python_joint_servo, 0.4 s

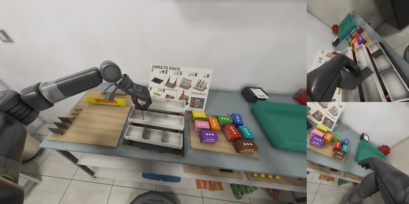R joints 104 138 -70 139 94 -80 19, 166 -478 291, 0 0 -100, 95 -30 0, 96, tips 15 -12 123, 21 106 124, 4 106 125, -13 107 122, -28 104 102. L joints 86 45 -79 102 101 -64 -34, 458 97 219, 12 3 -99, -7 100 2, 0, tips 17 -41 123, 21 -55 123, 4 -53 121, -10 -40 66, -22 -39 60. Torso joints 314. Base. Camera 86 7 611, 73 7 -68, 9 -100 0
right.servo_j([1.813, 2.406, -1.219, 2.428, 1.636, -1.403, 0.327])
right.gripper.move(0.096)
right.move_thumb(0.015, -0.012, 0.123)
right.move_index(0.021, 0.106, 0.124)
right.move_middle(0.004, 0.106, 0.125)
right.move_ring(-0.013, 0.107, 0.122)
right.move_little(-0.028, 0.104, 0.102)
left.servo_j([1.504, 0.777, -1.377, 1.784, 1.759, -1.110, -0.588])
left.gripper.move(0.000)
left.move_thumb(0.017, -0.041, 0.123)
left.move_index(0.021, -0.055, 0.123)
left.move_middle(0.004, -0.053, 0.121)
left.move_ring(-0.010, -0.040, 0.066)
left.move_little(-0.022, -0.039, 0.060)
torso.move(0.314)
base.move(0.000, 0.000, 0.000)

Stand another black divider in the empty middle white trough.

left.servo_j([1.522, 0.488, -1.384, 1.624, 1.795, -1.160, -0.723])
left.move_thumb(0.018, -0.055, 0.117)
left.move_index(0.021, -0.047, 0.120)
left.move_middle(0.004, -0.047, 0.118)
left.move_ring(-0.010, -0.040, 0.067)
left.move_little(-0.021, -0.039, 0.060)
